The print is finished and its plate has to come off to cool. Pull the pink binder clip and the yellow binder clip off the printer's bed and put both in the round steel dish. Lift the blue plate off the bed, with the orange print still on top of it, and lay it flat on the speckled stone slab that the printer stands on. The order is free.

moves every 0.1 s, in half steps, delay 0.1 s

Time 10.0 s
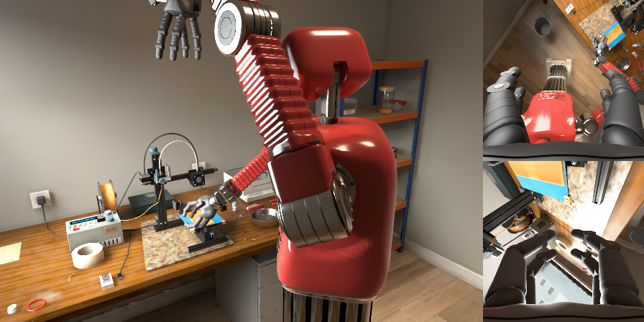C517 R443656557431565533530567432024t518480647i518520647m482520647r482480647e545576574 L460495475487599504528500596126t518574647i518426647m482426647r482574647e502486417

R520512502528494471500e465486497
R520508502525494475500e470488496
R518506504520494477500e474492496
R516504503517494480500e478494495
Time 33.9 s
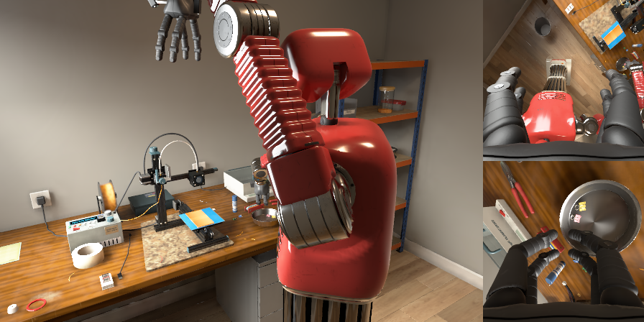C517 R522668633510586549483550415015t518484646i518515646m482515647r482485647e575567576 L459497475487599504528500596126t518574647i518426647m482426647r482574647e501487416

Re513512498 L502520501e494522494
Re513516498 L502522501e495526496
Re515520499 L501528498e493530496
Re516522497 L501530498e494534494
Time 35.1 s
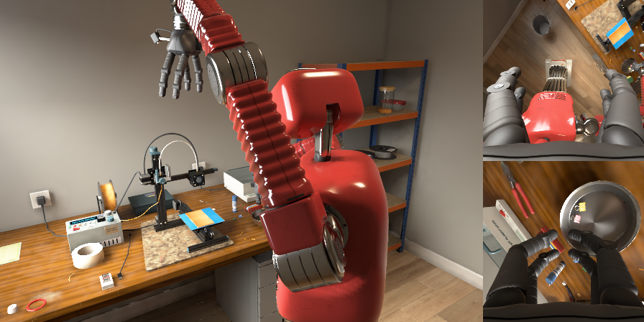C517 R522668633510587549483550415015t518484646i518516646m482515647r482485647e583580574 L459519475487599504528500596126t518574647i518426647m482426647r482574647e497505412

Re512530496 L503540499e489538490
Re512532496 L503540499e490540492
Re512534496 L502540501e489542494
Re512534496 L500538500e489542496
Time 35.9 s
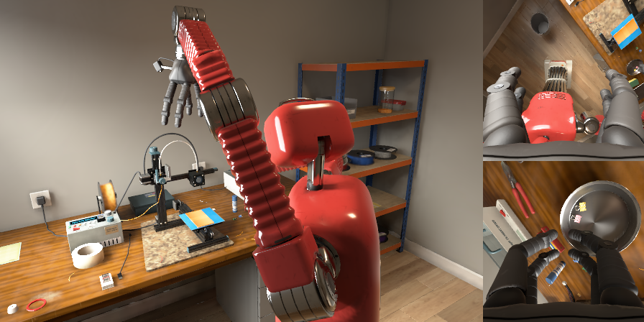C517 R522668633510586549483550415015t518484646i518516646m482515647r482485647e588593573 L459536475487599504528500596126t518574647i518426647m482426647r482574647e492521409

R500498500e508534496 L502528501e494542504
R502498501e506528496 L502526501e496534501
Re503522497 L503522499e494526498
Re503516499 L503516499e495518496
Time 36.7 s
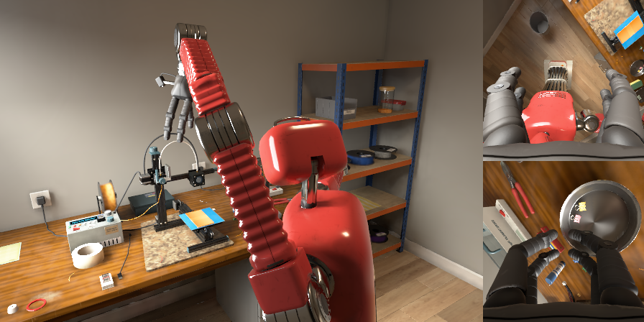C517 R522668633510587549483550415015t518484646i518516646m482515647r482485647e590603571 L460545475487599504528500596126t518574647i518426647m482426647r482574647e490533409

hold
hold
R490496491497504503500t500498500i500502500m500502500r500498500
R475494481496508507500t500495500i500506500m500506500r500494500
R451490465492516510500t500491500i500509500m500509500r500491500
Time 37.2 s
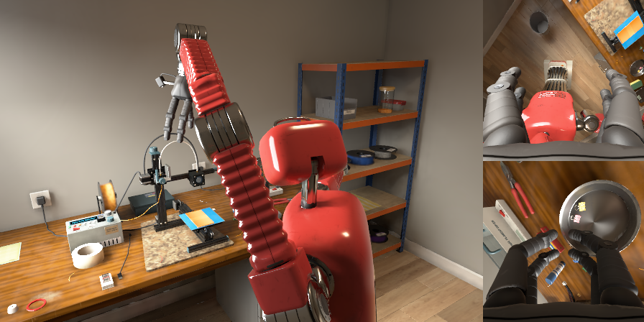C517 R522668632510587548482549415016t518484646i518516646m482516647r482484647e590603572 L460545475487599504528500596126t518574647i518426647m482426647r482574647e490533409

R432486452489522513500t500490500i500511500m500511500r500489500
R421484445486528516500t500489500i500512500m500512500r500488500
R416484441486530518500t500489500i500512500m500512500r500488500
R415484438486530518500t500489500i500512500m500512500r500488500
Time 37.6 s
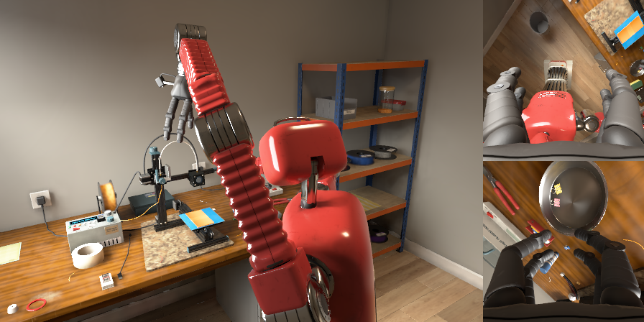C517 R507665621508592539462539416042t518471647i518529646m482529647r482471647e579606576 L460545475487599504528500596126t518574647i518426647m482426647r482574647e490533409

R415482438486528516500t500489500i500512500m500512500r500488500
R417484439486528516500t500489500i500512500m500512500r500488500
R413484438484530516500t500488500i500512500m500512500r500488500
R413484438483532513500t500488500i500512500m500512500r500488500
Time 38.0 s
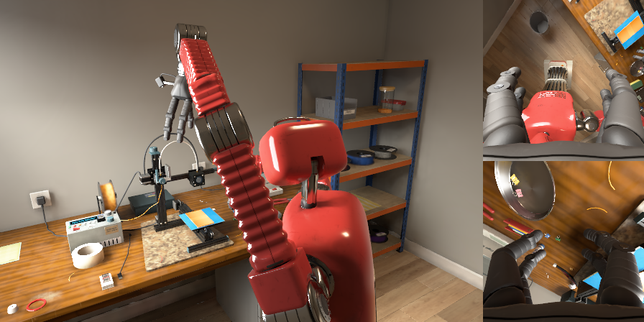C517 R489663608504596529441525423070t518457647i518543646m482543647r482457647e566609578 L460545475487599504528500596126t518574647i518426647m482426647r482574647e490533409

R413482438484532511500t500489500i500512500m500512500r500488500
R415482438484532511500t500489500i500512500m500512500r500488500
R418484441484530511500t500489500i500512500m500512500r500488500e430504500
R420486442484530511500t500489500i500511500m500512500r500488500
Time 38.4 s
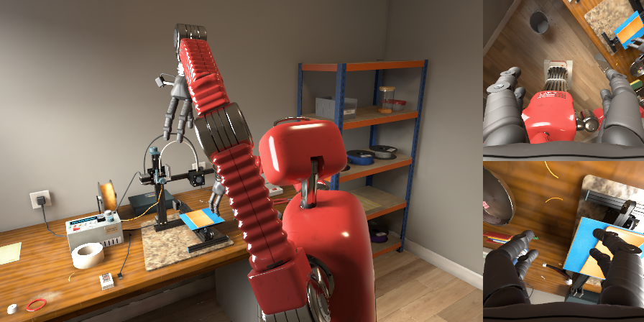C517 R471660595501599516424511436099t518443647i518557647m482557647r482443647e550612579 L459545475487599504528500596126t518574647i518426647m482426647r482574647e490533409

R427484447486528510500t500490500i500511500m500511500r500489500
R444488458489522507500t500491501i500511500m500511500r500489500
R461490470492514506500t500495501i500508500
R482494486t500495500
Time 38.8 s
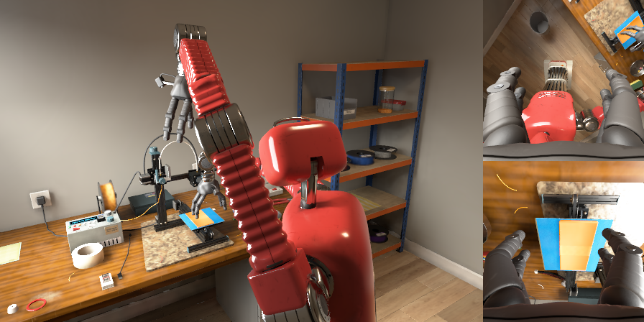C517 R458657584498600507413501451126t519429647i518572647m482572647r482428647e539612578 L459545475487599504528500596126t518574647i518426647m482426647r482574647e490533409

R497498497499502502500m500501500r500499500
R502498501t500498499
hold
hold
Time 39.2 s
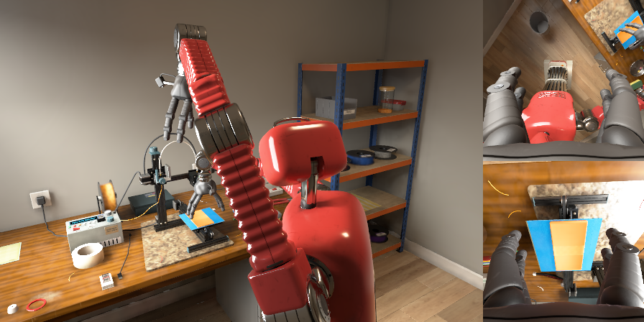C517 R456657583497600506412500452126t519426647i518574647m482574647r482426647e539612578 L460545475487599504528500596126t518574647i518426647m482426647r482574647e490533409

Rt500495498i500504498m500505498r500495498
Rt500486492i500514492m500514492r500486492
Rt500478485i500523486m500523486r500477486
Rt500479483i500524484m500523484r500477484
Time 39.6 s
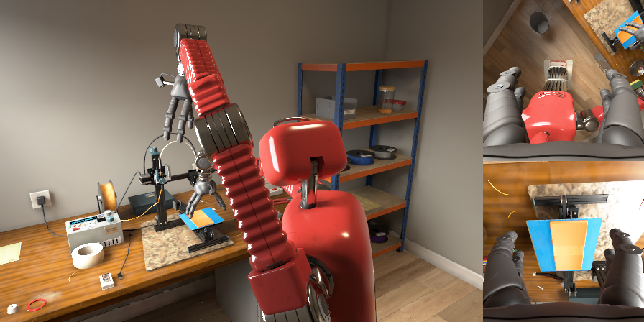C517 R456657583497600506412500452126t519413639i518586640m482586641r482414641e539612578 L460545475487599504528500596126t518574647i518426647m482426647r482574647e490533409

Rt500486488m500516488r500484488
hold
Rt500498498
hold
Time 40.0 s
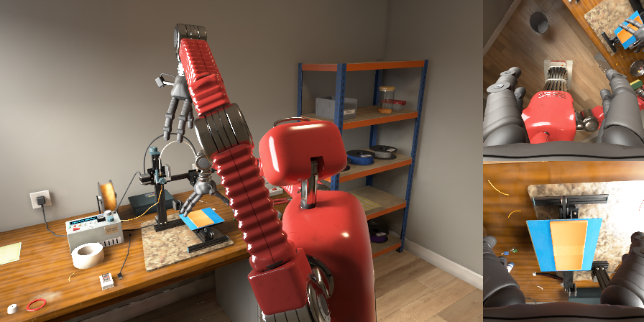C517 R456657583497600506412500452126t519399627i518602629m482602629r482398629e539612578 L460545475487599504528500596126t518574647i518426647m482426647r482574647e490533409

R500498500
R498504506
R494512513
R487522525
R482532534500498500500
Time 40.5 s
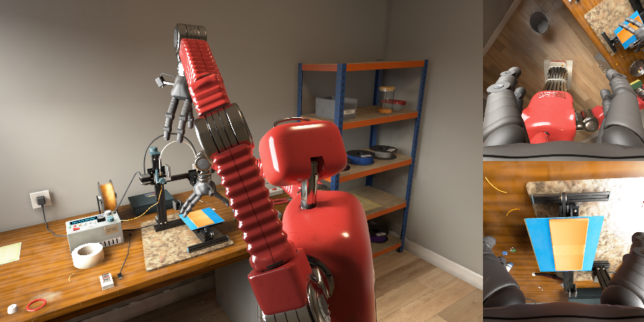C517 R455659585497600506412500452126t519399627i518602629m482602629r482398629e538613578 L460545475487599504528500596126t518574647i518426647m482426647r482574647e490533409

R484538537
R486540531t500502501i500498501m500498501r500502501
R489538520t500501500i500499500m500499501r500501501
R494536511t500505504i500492506m500492506r500508506
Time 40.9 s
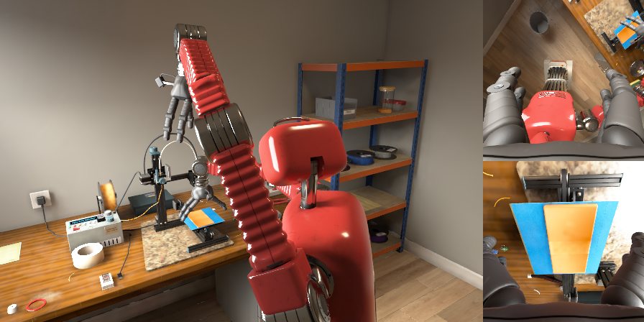C517 R451669592497600506413500451126t519400628i518601630m482600630r482400630e534616576 L459545475487599504528500596126t518574647i518426647m482426647r482574647e490533409

R499532504t500502502i500499501m500498501r500502501
R502530501t500504503i500496503m500496503r500504503
R503524499t500500501i500501499m500502498r500498498
R501514498t500499500
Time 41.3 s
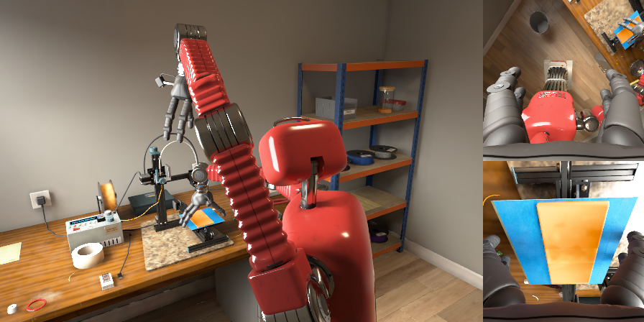C517 R451675593497600506413500451126t519404631i518597633m482596633r482404633e534618576 L460545475487599504528500596126t518574647i518426647m482426647r482574647e490533409

R501506498
Rt500500499
hold
R502496501t500504503i500499500m500498501r500502501
Rt500507506i500495502m500494503r500506503
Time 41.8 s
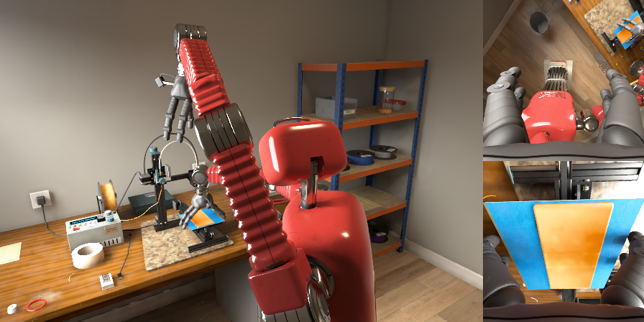C517 R451676593497600506413500451126t519403630i518598632m482598632r482402632e534619576 L460545475487599504528500596126t518574647i518426647m482426647r482574647e490533409

Rt500510508i500492505m500491506r500509506
Rt500511508i500490507m500489507r500511507
Rt500511508i500489508m500489508r500511508
Rt500497498i500501499m500499500
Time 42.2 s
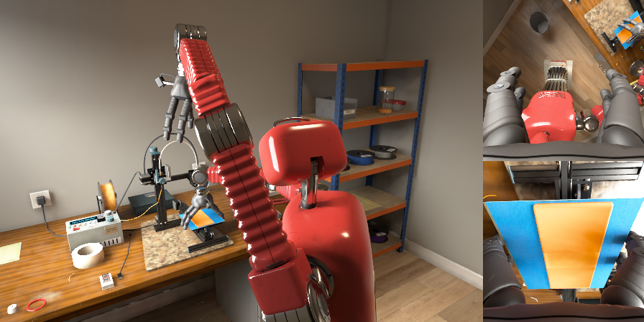C517 R451676593497600506413500451126t519412638i518592635m482591636r482410637e534619576 L459545475487599504528500596126t518574647i518426647m482426647r482574647e490533409

Rt500505502i500486506m500486506r500512505
Rt500516506i500471511m500471511r500526509
Rt500525509i500458513m500459513r500538511
Ri500461512r500538511
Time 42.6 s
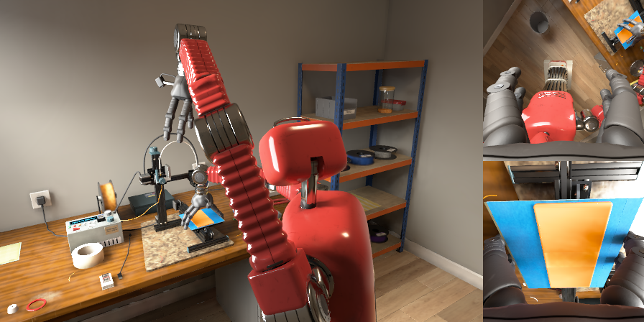C517 R451676593497600506413500451126t519414638i518589637m482588637r482413638e534619576 L459545475487599504528500596126t518574647i518426647m482426647r482574647e490533409

Rm500461512
Ri500462512
Rm500460512
hold
R502496501
R502488501
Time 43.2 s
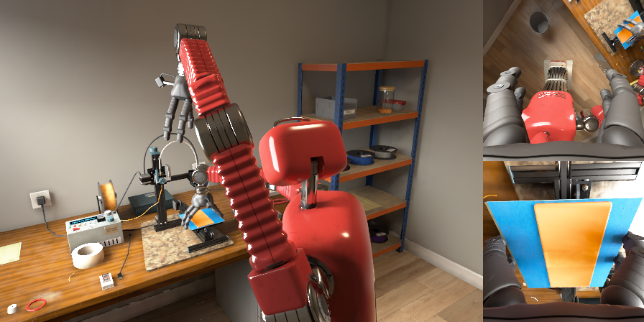C517 R451676593496600506413500451126t519416639i518588637m482587637r482415639e534618576 L460545475487599504528500596126t518574647i518426647m482426647r482574647e490533409

R502474501
R503460499
R501452498 L505496497501500503500
R496454494
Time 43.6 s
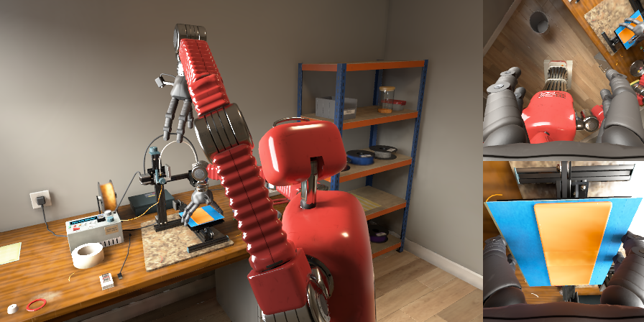C517 R451670593496600506413500451126t519416639i518588637m482587638r482415639e534617576 L460545475487599504528500596126t518574647i518426647m482426647r482574647e490533409

R480462489e480484496
R463472479
R445482469
R431490460
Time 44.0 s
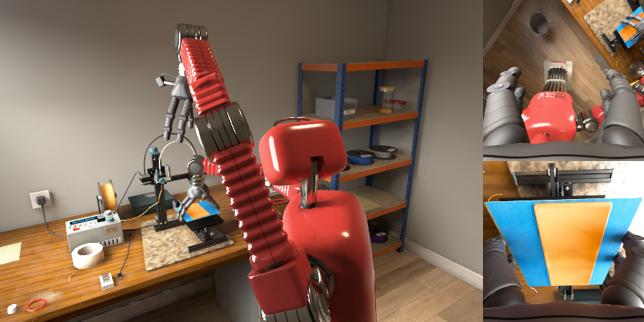C517 R445664590497600506413500451126t519416639i518588637m482587638r482415639e530615575 L460545475486599504528500596126t518574647i518426647m482426647r482574647e490533408

R427494459
R425494459
R427498459
R423502458
